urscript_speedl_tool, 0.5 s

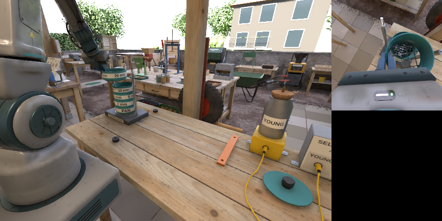R -324 134 817, 7 81 58, 99 0 -12, 6. Base. Camera 408, 0 40 92, 100 1 0

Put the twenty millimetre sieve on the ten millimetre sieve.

speedl(in_tool([0.047, 0.031, 0.085, 0.12, 0.00, -0.15]), a=5)
rq_move(254)
set_base([0.000, 0.000, 0.000])
